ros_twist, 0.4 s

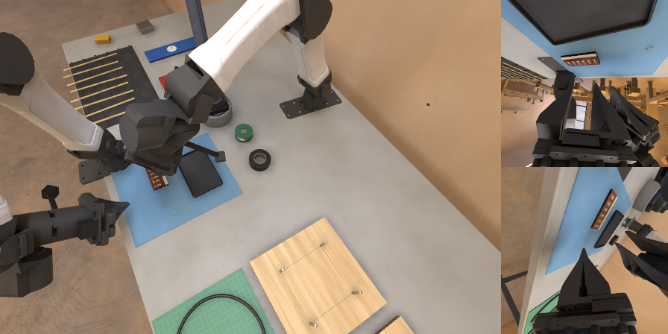R 216 -287 47, -15 75 -64, -66 41 63, 0. L 168 -182 72, -27 -59 -76, 91 -41 0, 34. Camera 499 -105 583, -44 20 -88, 38 93 3

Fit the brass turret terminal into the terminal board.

right_twist: {linear: {x: -0.020, y: 0.010, z: -0.005}, angular: {x: 0.12, y: -0.04, z: 0.06}}
right_gripper: {position: 0.000}
left_twist: {linear: {x: -0.019, y: -0.078, z: -0.028}, angular: {x: -0.10, y: -0.02, z: -0.27}}
left_gripper: {position: 0.034}
